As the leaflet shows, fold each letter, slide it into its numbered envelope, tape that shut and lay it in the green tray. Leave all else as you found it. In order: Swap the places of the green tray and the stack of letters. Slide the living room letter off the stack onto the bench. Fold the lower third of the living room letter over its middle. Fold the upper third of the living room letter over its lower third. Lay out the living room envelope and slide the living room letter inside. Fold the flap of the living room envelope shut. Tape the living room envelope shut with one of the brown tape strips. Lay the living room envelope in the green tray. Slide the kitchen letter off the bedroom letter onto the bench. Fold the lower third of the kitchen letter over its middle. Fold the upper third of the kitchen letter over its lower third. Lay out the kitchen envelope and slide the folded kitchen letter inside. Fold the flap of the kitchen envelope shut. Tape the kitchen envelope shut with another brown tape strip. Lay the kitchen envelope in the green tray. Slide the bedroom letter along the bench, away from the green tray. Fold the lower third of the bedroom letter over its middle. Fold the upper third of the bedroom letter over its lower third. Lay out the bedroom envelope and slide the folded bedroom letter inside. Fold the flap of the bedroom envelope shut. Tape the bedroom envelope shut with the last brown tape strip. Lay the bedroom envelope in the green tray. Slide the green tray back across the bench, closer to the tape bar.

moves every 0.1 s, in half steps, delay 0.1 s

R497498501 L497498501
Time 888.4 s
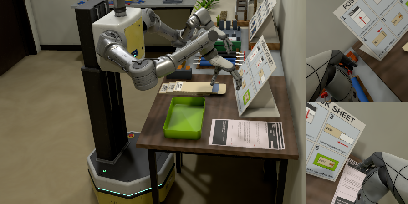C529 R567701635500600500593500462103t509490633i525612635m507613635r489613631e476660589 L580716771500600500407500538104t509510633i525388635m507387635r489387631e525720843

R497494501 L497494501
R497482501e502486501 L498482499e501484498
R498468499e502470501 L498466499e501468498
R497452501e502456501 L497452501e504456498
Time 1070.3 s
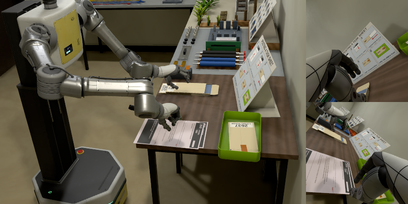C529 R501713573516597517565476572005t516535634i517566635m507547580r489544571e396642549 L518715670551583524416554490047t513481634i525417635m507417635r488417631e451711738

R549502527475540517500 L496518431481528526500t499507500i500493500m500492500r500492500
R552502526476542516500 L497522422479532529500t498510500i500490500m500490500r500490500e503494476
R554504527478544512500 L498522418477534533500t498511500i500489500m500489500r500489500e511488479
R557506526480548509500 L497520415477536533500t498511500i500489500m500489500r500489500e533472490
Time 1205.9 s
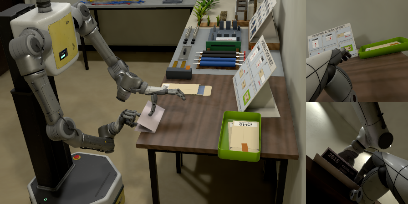C529 R465748643593500464500400500014t515528634i516569635m507548573r489544566e377727602 L499734640537587468407535488104t506539614i525358612m507358613r489357608e433721735

Rm499500502
Rt500501500m500500502
R496498502m500500502
R480498506m500500502r500500501
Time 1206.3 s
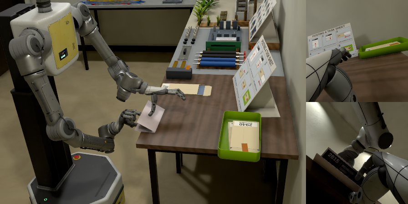C529 R465748643593500464500400500019t514526634i516575635m507548577r489543571e377727602 L499734640537587468407535488104t506539614i525358612m507358613r489357608e433721735

R460498508m500500502
R446500503498496499500
R445500493498490499500m500500501 L497500501
R458498469501480498500 L494516501
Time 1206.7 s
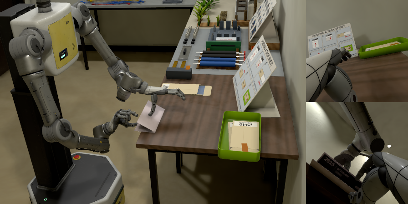C529 R458748645594501465501400500019t515526634i516575635m507547579r489543571e373727600 L499734640537587468407535488104t506539614i525358612m507358613r489357608e433721735

R472498447501472498500 L492532502
R482500434500466500500 L492538502e493504507
R485500434498466499500 L493534503
R486498432499466497500 L496520502
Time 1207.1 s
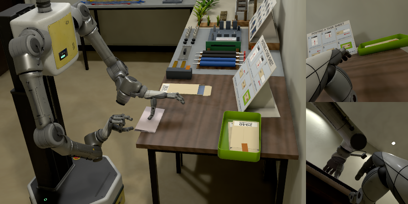C529 R452748634599501486501400500019t515526634i516575635m507547580r489543572e369723584 L498740640537587468407535488104t506539614i525358612m507358613r489357608e431722736

R489498436501468498500
R504498453500474500500 L497504501501500498500t500502499
R517498473500484500500 L499504502
R516498489
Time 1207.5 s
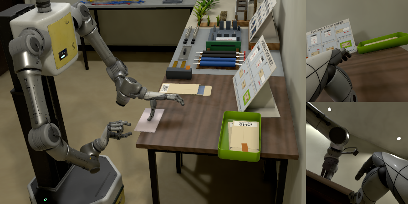C529 R451748624600500507500400500019t515526634i516575635m507547580r489543572e370714569 L497741640536588468407534488104t506540614i525358612m507358613r489357608e431722736

hold
hold
hold
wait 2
R500500504
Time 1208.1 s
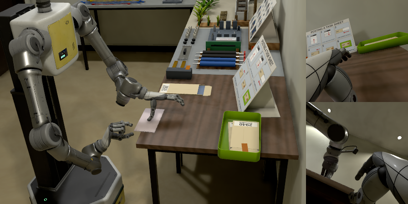C529 R452748623600500508500400500019t515526634i516575635m507547580r489543572e371713568 L498741640536588468407534488104t506540614i525358612m507358613r489357608e431722736

hold
hold
hold
hold
hold
hold
Lt500501499
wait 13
R513498501498498499500t500501500
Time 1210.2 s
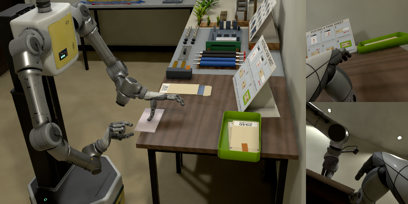C529 R453748623600500508500400500019t515526634i516575635m507547580r489543572e371713568 L498741640536588468407534488104t506540614i525358612m507358613r489357608e431722736

R528498504t501504500i500496500
R537498505500498500500
R533498507t501504500
R521498504500498500500t501504500i500496500
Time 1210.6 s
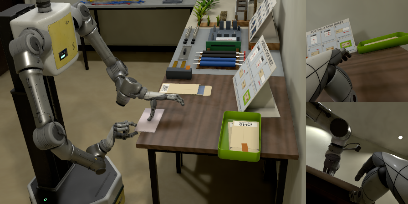C529 R457748623600500509500400500015t515529634i516573635m507547580r489543572e374713569 L498741640536588468407534488104t506540614i525358612m507358613r489357608e431722736

Ri500496500
Rt501503500i500496500
Rt500503500i500496500
Rt500503500i500496500
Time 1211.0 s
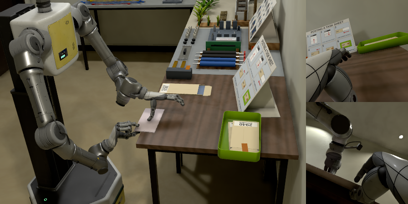C529 R460748624599500510500400500008t516533634i517568635m507547580r489543572e376713570 L498741640536588468407534488104t506540614i525358612m507358613r489357608e431722736

R499498502t500503500i500496500
Rt500503500i500496500
Rt501503500i501496500
Rt501503500i501495500
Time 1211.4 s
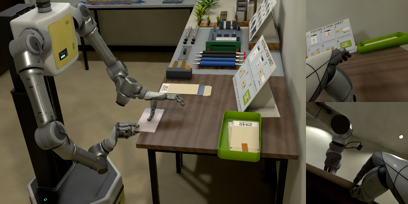C529 R460748624599500510500400500002t516537634i517563635m507547580r489543572e376713570 L498741640536588468407534488104t506540614i525358612m507358613r489357608e431722736

Rt500499500i501495500 L501500503t500501500
Ri500495500 L503482502
Ri500495500 L510464504497502493500
Rt501509498i501493497r500500499 L531464503489512491500t500501499
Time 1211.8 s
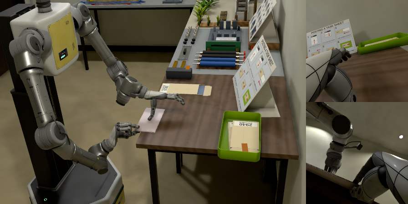C529 R460748624599500510500400500000t516536634i518558636m507547580r489543572e376713570 L498739640536587468407534488104t506539616i525358612m507358613r489357608e431722736

Rt503523492i504481490m500500497r500500497 L552480504484518488500e534480543
Rt504534485i506472483 L551504506485516490500t500501499
Rt504533485i507470483m500500497r500500497 L534520503488512492500
Rt503531486i506470483m500500497r500500497 L515528502
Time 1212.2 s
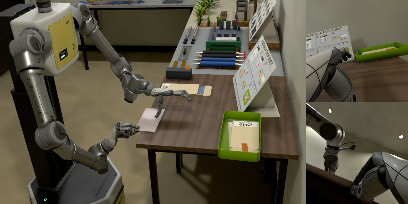C529 R460748624599500510500400500000t517541633i518555634m507548577r489543569e376713570 L506736640538582458408539494104t506539615i525358612m507358613r489357608e436719742

Rt503531485m500500497r500500497 L503526502
Rt503531485m500500497r500500497 L499518502
Rt503531485i506470482m500500497r500501497 L501516503
Rt503531485m500500497r500501497 L504514509
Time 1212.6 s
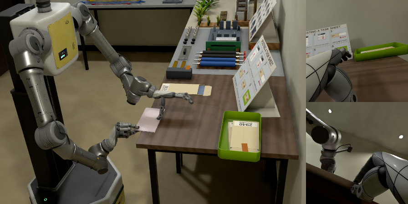C529 R460748624599500510500400500000t517541634i518554634m507548574r489543565e376713570 L508740640537581454408539495104t506539615i525358612m507358613r489357608e436719744

Rt503531485m500500497r500501497 L507512519
Rt503531485m500500497 L509512527500500493500
Rt503531485m500500497r500501498 L510510533e500496531
Rt503531485m500501498 L512510534
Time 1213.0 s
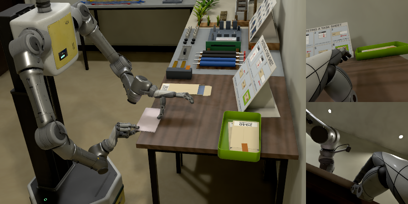C529 R460748624599500510500400500000t517541634i518554634m507548570r489544562e376713570 L509740642536581454407537494104t506540614i525358612m507358613r489357608e436719745

Rt503531485r500502499 L510510533
Rt503531485m500501499 L510510533
Rt503531485 L510510533
Rt503531485 L510510530
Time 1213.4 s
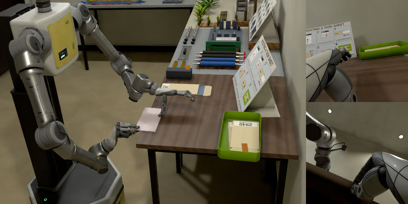C529 R460748624599500510500400500000t517541634i518554634m507549568r489546560e376713570 L511740647536581454407537494104t506540614i525358612m507358613r489357608e436718750

Rt503531485 L510510530
Rt503531485 L510510533
Rt503531485 L509510534e498494532
Rt503531485 L507510533
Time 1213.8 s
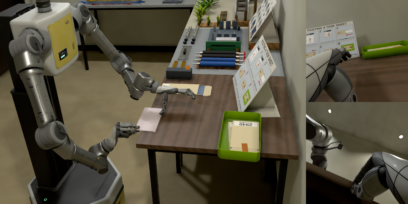C529 R460748624599500510500400500000t517541634i519554634m507549568r489547560e376713570 L512740652536581454407537493104t506540614i525358612m507358613r489357608e436718754

Rt503531485 L508510531
Rt503531485 L508510531
Rt503531485 L507510533
Rt503531485 L509510534
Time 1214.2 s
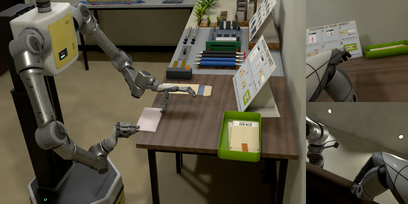C529 R460748624599500510500400500000t517542634i519554634m507549568r489547560e376713570 L514740657536581454407537493104t506540614i525358612m507358613r489357608e436717758

Rt503531485 L508506531
Rt503531485 L507490523
Rt503531485 L500468514e510488521
Rt503531485 L498446506e520482517
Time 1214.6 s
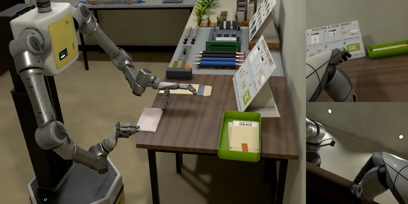C529 R460748624599500510500400500000t517542633i518555634m507549568r489547560e376713570 L515739662537581455408538494104t506539615i525358612m507358613r489357608e435716762

Rt503531485 L495434504e523480512
Rt503531485 L496436502e521482508
Rt503531485 L496448502e518486505
Rt503531485 L497468501
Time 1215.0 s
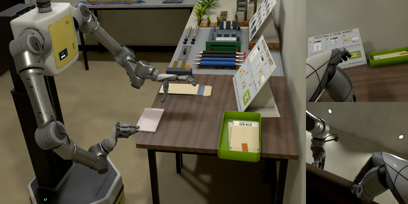C529 R460748624599500510500400500000t517542633i518555634m507549568r489547560e376713570 L514728662538580454409540495104t506539615i525358612m507358613r489357608e439712765

Rt503531485 L497486501
Rt503531485
Rt503531485
Rt503531485
Rt503531485
Rt503531485
R498500499t503531485 L498500499
Rt503531485
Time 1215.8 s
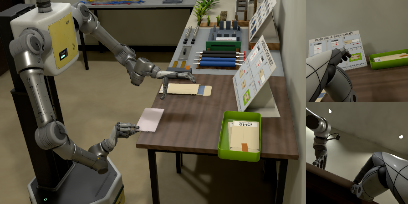C529 R460748624599500510500400500000t517542633i518555634m507549568r489547560e376713570 L514724662538580454409540495104t506539615i525358612m507358613r489357608e441711765

Rt503531485
Rt503531485
Rt503531485
Rt503531485 Li500501502m500501500
Rt503531485 Lt500494505i497507509m499516507r499510506
Rt503531485 Lt501485511i494515515m498560505r498547514
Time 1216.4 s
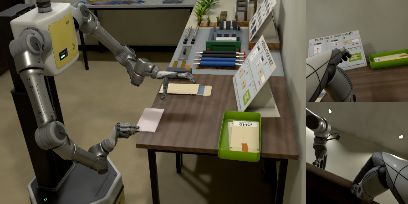C529 R460748624599500510500400500000t517542633i518555634m507549568r489547560e376713570 L514724662538580454409540495104t506539615i525358612m507358613r489357608e441711765

Rt503531485 Lt503476516i493526519m499585480r499586493
Rt503531485 Lt502479513i494518512m501572461r501583461
Rt503531485 Lt502486507i498516508r502549453
Rt503531485 Lt501493502i499508503r502514470
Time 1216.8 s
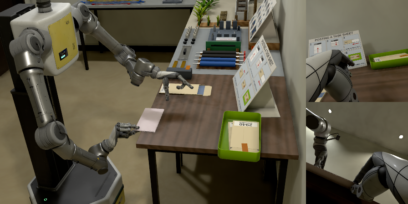C529 R460748624599500510500400500000t517542633i518555634m507549568r489547560e376713570 L514724662538580454409540495089t508517631i517380631m505443598r487442603e441711765

Rt503531485 Lm501502495
Rt503531485 Lr501501496
Rt503531485
Rt503531485
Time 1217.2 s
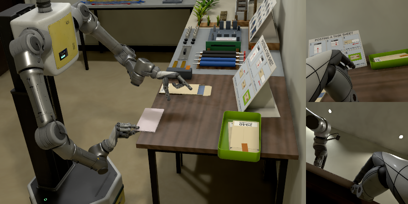C529 R460748624599500510500400500000t517542633i518555634m507549568r489547560e376713570 L514724662538580454409540495073t509510633i517388634m507453581r489457572e441711765

R497496501t503531485 L500498504t501495501i500506501
R486480503t503531485i506470483 L509502523498486503500t501492501i499509501
R472464506500502500500t503531485 L523506546495470508500t502489501i500511501
R451460507500512500500t502531485e470490476 L533508564494460513500t502489500i500510500e490512486
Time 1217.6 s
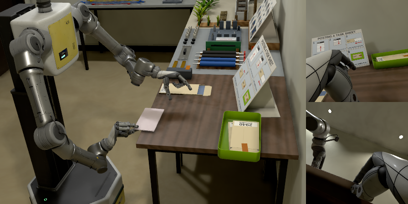C529 R459745624600500510500400500000t517542633i518555635m507549568r489547560e375713569 L516725665539581456408538489063t510504634i516395635m507453581r490457571e440712765

R433466505498522499500t502531484i506470482 L538508574495454516500t502489498i500510498e495510482
R422478503498530499500t502531484 L541510578495450516500t502490495i500510495e497510475
R419490501499534497500t502531485 L541510578495448516500t502490492i500510492e500510469
R418494502498538496500t502531485 L541510578495448516500t502490490i500510490e505506465
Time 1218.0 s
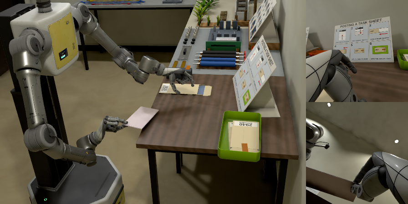C529 R445740624600501493501400501000t517542633i519555635m507549568r489547560e366712566 L525727681543583465414527458041t512489630i516410632m507453581r490457571e438714762

R420496503498540496500t502531485e413536544 L542508576495448516500t502490493i500510493e511502464
R421496502498540499500t502531485e395536554 L543508577495448516500t502490497i501509497e516498463
R418496502499538497500t502531485e388532561 L543508577495448516500i501510499e522494462
R419494501499538497500t502531485e391524568 L543508577495448516500i501505500e527490461
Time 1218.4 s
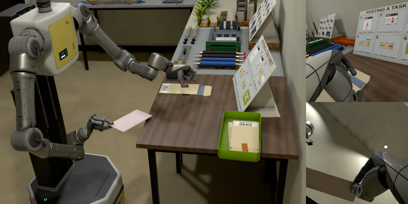C529 R428739623594500466500400502000t517542633i519554635m507549568r489547560e348719574 L534729697544587477432515428023t515477622i517422624m507453581r490457571e439715756

R422496500498538499500t502531485e396518574 L543510577495448516500t501497500i501505500e532486461
R429496500498534499500t502531485e405512575 L545508578495448516500t500497499e538480463
R439496499498530499500t502531485e417506571 L545508578495448516500t501496500e542474463
R462498500498518499500t502531485e450502549 L544512576495450516500t500499500i500502500e544470464
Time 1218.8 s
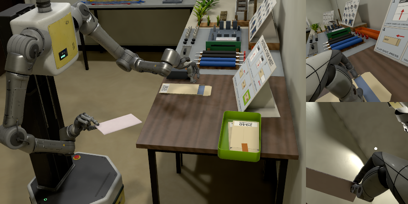C529 R412738622582499443500400503000t517542633i519554635m507549568r489547560e326723588 L543732714540591488461505408016t516473622i518429624m507453581r490457571e445712749

R486498500499508497500t502531485 L539518570496454514500t500495499i500506498m500500498r500499498e543468466
Rt502531485 L525532547498468511500t500498500i499500500m499500500r499500500
Rt502531485 L510542521i500499500r500500501
R497500501t502531485 L501530506m500500501
